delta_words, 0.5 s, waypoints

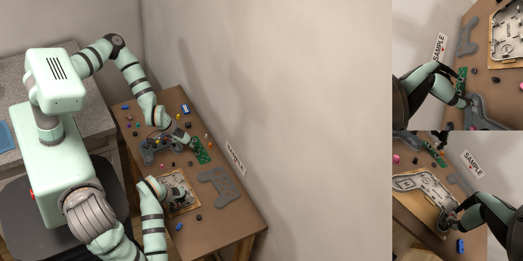R -28 1408 803, 0 100 0, 89 0 46, 10, tips 13 24 104, 13 57 105, 5 37 54. L -7 1396 1037, 6 98 19, -96 0 27, 41, tips 13 -3 105, 13 -75 105, 5 -37 62. Base. Camera 1452, 2 78 63, 100 -3 0

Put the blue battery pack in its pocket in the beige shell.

R left 6 down 7 away 4 cw 1 close 10t501512496i502487496m500500500 L right 1 down 1 away 141 tipaway 4 cw 33 tipright 3 open 1t499500500i500499500m500500499 B500500500
